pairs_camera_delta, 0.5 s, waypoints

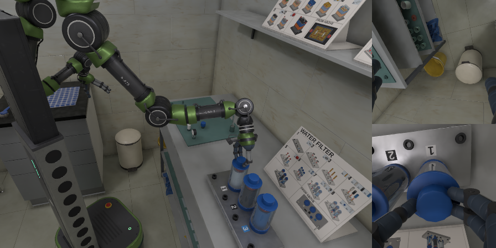R 244 158 1001, -3 82 57, -26 -55 79, 35, tips 0 -27 145, 12 25 146, -12 25 146. L -540 -190 1404, 37 65 66, -93 19 32, 126, tips 0 75 145, 12 -74 147, -12 -74 147. Base. Camera 883, 4 -83 -56

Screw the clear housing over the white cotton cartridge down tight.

R: position x=+0 y=-1 z=+0 rotation rx=-2.4 ry=+36.9 rz=+25.6 grip=-15 thumb thumb_x=+0 thumb_y=+20 thumb_z=-7 index index_x=+0 index_y=-14 index_z=-4 middle middle_x=+0 middle_y=-14 middle_z=-4 | L: position x=+0 y=+0 z=+0 | base forward=+0 left=+0 turn_left=+0.0
